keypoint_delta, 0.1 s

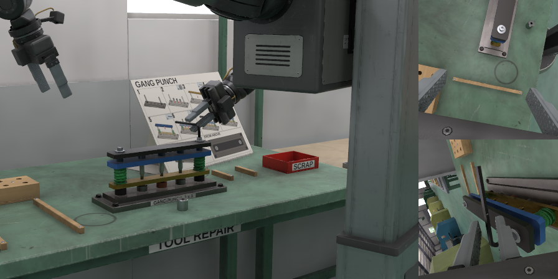R -40 260 1589, -68 50 -54, 39 87 31, 21. L -338 148 1350, 33 91 25, 59 1 -80, 110. Base. Camera 1293, 0 19 98, 100 -1 0

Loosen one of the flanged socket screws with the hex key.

R477504526499500501501500499 L499500500 B500500500
